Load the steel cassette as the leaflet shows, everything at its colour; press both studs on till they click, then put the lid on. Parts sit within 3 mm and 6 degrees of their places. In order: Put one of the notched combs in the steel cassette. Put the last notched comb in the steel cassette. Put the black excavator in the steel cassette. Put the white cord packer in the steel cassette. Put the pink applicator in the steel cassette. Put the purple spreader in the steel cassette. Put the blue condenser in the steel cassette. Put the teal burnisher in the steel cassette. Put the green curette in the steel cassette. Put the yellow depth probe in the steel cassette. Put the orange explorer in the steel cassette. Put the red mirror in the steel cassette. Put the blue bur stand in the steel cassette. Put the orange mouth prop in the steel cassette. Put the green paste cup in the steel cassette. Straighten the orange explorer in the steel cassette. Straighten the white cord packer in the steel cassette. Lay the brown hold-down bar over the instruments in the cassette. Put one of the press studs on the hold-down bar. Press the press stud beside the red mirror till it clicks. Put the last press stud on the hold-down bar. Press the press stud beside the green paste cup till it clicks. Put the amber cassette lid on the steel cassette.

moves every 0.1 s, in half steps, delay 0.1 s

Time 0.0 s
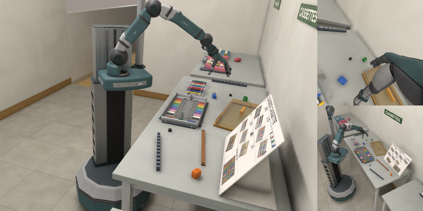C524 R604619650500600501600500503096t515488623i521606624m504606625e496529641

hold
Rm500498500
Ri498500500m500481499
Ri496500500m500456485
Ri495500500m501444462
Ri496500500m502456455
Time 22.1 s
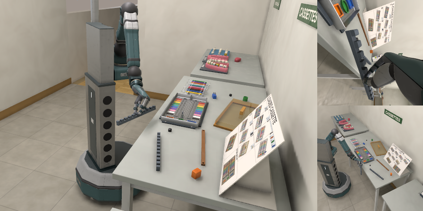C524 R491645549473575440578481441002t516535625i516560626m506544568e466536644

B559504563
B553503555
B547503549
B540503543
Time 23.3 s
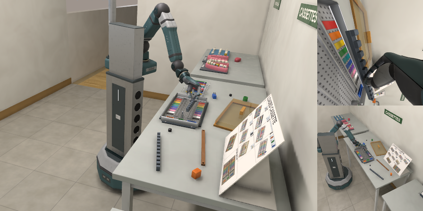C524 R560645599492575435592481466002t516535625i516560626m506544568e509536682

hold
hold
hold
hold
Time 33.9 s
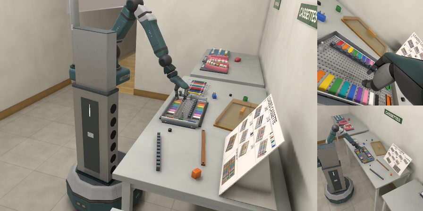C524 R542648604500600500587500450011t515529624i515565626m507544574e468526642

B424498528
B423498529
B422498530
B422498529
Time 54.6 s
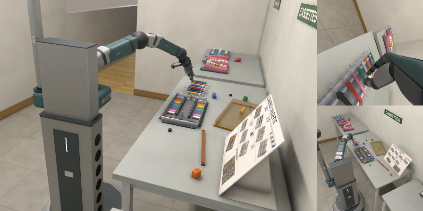C524 R572647693543588481529507596004t515533625i516561626m506544574e479572624

R499500504 B473501486
B484501491
hold
hold
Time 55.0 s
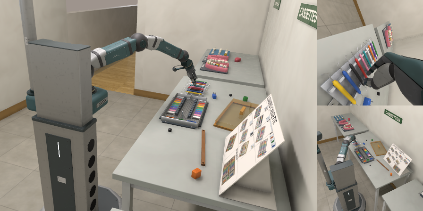C524 R574647677542588479532507594004t515533625i516561626m506544574e478571609

hold
hold
hold
hold
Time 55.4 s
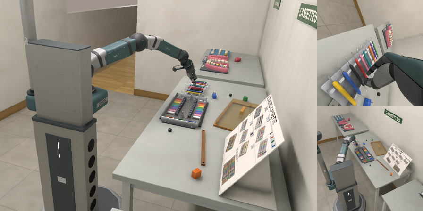C524 R573647678542588479532507595004t515533625i516561626m506544574e478572610

R493512507500498500500 B500500500
R487524510
R489538509500498500500
R496544504
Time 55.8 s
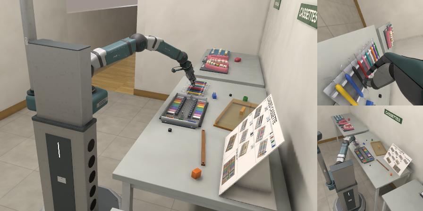C524 R572651680542588480531507595004t515533625i516561626m506544574e478572610

R500540500
R500528500
R500512500
hold
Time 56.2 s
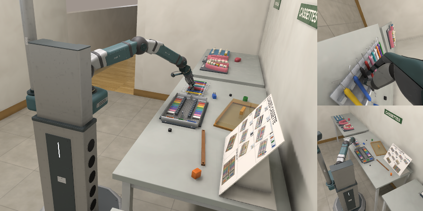C524 R572658680543588480531507595004t515533625i516561626m506544574e479576611

hold
Rt500506500i501494500
hold
Rt500506500i501493500
Rt500503499i500497499
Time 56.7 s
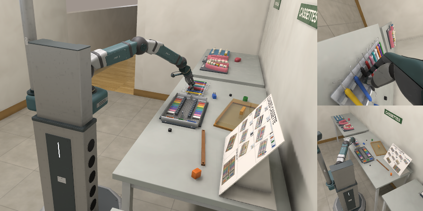C524 R572658680543588480531507595000t515536625i516557626m506544574e479576611

R500502500t500507497i500493497m500500499
Rt501510496i501490496m500500497
hold
Rm500500497
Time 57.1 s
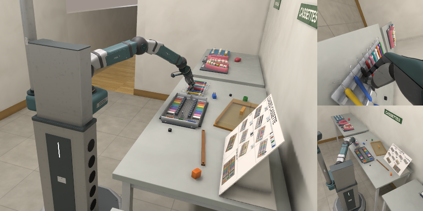C524 R572658680543588480531507595000t515536624i516556626m506544573e479576611

Rm500500497
Rm500500497
hold
R500494500m500500497
R500482500
R500466497
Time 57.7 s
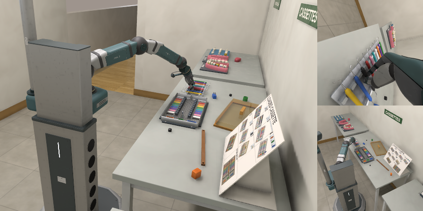C524 R572658680543588480531507595000t515537624i516556626m506544568e479576611

R503452492m500500497
R508454477499502501500
R517468463499504501500
R518482459499506501500m500501498
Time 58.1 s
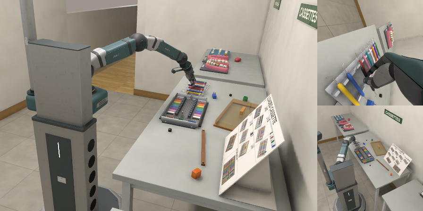C524 R572650678542588479531507595000t515537624i516556626m506544565e478571609

R515492465499504501500
R510498476
R506500489
R501500496500500500500
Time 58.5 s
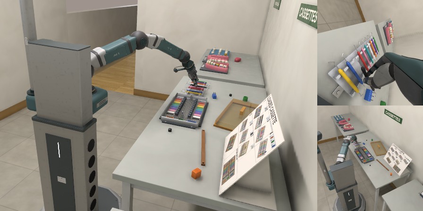C524 R575647671541588477534509594000t515537624i516556626m506545563e479568606

hold
hold
B498500500
B491500500
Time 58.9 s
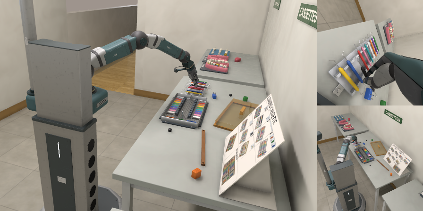C524 R575647670541588477534509594000t515537624i516556626m506545563e479568606

B481500501
B471500503
B461500504
B452500505
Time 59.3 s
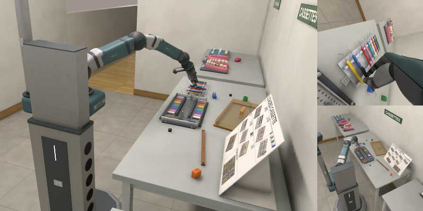C524 R573647662541588477534509594000t515537624i516556626m506545563e477568600

B445500505
B439499505
B434499504
B431500503
